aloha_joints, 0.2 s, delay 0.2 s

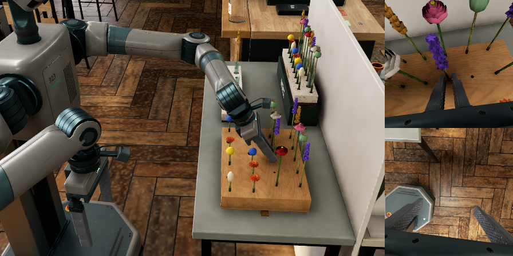R joints 103 83 -82 134 -74 104 -127, 378 -424 187, 0 0 -100, 0 -100 0, 128. L joints 84 14 -88 83 51 -81 77, 788 20 64, 55 5 -84, 9 -100 0, 17. Torso joints 585. Base. Camera 715 -1048 926, -14 80 -58, 99 16 -1
[1.459, 0.242, -1.536, 1.443, 0.897, -1.412, 1.340, 0.13, 1.797, 1.448, -1.430, 2.330, -1.295, 1.813, -2.222, 1.00, 0.585, 0.000, 0.000, 0.000]

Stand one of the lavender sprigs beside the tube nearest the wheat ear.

[1.459, 0.242, -1.536, 1.441, 0.898, -1.412, 1.338, 0.06, 1.797, 1.448, -1.430, 2.330, -1.295, 1.813, -2.222, 1.00, 0.585, 0.000, 0.000, 0.000]
